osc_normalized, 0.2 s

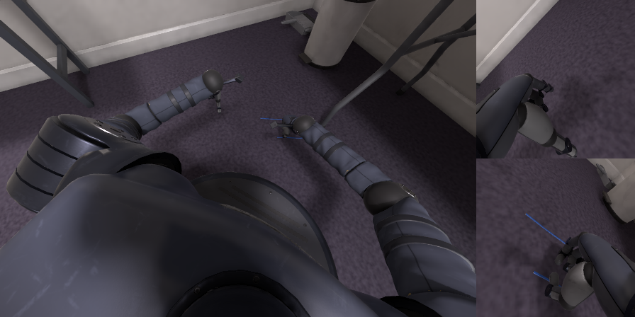R 592 65 54, 0 0 -100, 88 47 0, 6, tips 18 32 106, 18 62 108, 6 43 74, -10 40 66, -22 39 59. L 518 401 144, 0 0 -100, -64 -77 0, 71, tips 15 12 123, 15 -103 125, 7 -44 74, -10 -40 66, -21 -39 60. Base. Head 31 66. Camera 101 31 713, 35 21 -91, 51 -86 0

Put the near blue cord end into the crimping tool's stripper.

[0.002, 0.014, -0.151, 0.000, -0.001, 0.037, 0.88, 0.000, 0.000, 0.000, 0.000, 0.000, 0.000, 0.000, 0.000, 0.000, 0.000, 0.000, 0.000, 0.000, 0.000, 0.000, 0.000, 0.000, 0.000, 0.000, 0.000, 0.000, -0.48, 0.000, 0.000, 0.000, 0.000, 0.000, 0.000, 0.000, 0.000, 0.000, 0.000, 0.000, 0.000, 0.000, 0.000, 0.000, 0.000, 0.000, 0.000, 0.000, 0.000]
